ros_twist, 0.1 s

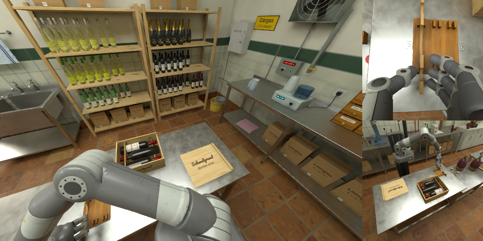R 346 553 77, 46 -9 -88, -6 -100 7, 22, tips 0 -24 176, 30 21 178, 0 21 178, -30 21 179. Base. Camera 18 123 892, 70 -31 -64, -41 -91 0

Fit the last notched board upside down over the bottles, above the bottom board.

twist: {linear: {x: -0.002, y: 0.002, z: -0.098}, angular: {x: 0.00, y: 0.00, z: 0.00}}
gripper: {position: 0.022}
thumb: {thumb_x: 0.000, thumb_y: 0.000, thumb_z: 0.000}
index: {index_x: 0.000, index_y: 0.000, index_z: 0.000}
middle: {middle_x: 0.000, middle_y: 0.000, middle_z: 0.000}
ring: {ring_x: 0.000, ring_y: 0.000, ring_z: 0.000}
cmd_vel: {linear: {x: 0.000, y: 0.000}, angular: {z: 0.00}}
